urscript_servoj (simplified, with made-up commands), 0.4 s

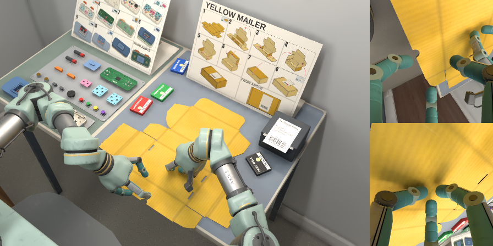R joints 70 30 -71 92 -119 89 121, 532 -41 22, 2 47 -88, -2 88 47, 15, tips 0 -14 145, 14 8 147, -14 8 147. L joints 76 23 -79 137 -158 111 88, 389 -14 73, 35 -35 -87, 92 30 25, 60, tips 0 38 147, 33 -19 147, -33 -19 147. Torso joints 292. Base. Camera 24 -425 1015, 52 36 -78, 57 -82 0
right: servoj([1.2292, 0.5169, -1.2365, 1.6102, -2.0792, 1.5536, 2.1079])
right: rq_move(229)
right: set_thumb([0.000, -0.014, 0.145])
right: set_index([0.014, 0.008, 0.147])
right: set_middle([-0.014, 0.008, 0.147])
left: servoj([1.3284, 0.3987, -1.3762, 2.3952, -2.7579, 1.9292, 1.5396])
left: rq_move(148)
left: set_thumb([0.000, 0.038, 0.147])
left: set_index([0.033, -0.019, 0.147])
left: set_middle([-0.033, -0.019, 0.147])
set_torso([0.292])
set_base([0.000, 0.000, 0.0000])

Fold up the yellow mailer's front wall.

right: servoj([1.2133, 0.5134, -1.2438, 1.6001, -2.0776, 1.5497, 2.1028])
right: rq_move(200)
right: set_thumb([0.000, -0.039, 0.152])
left: servoj([1.3285, 0.3988, -1.3752, 2.3925, -2.7556, 1.9276, 1.5375])
left: rq_move(147)
set_base([0.000, 0.000, 0.0004])
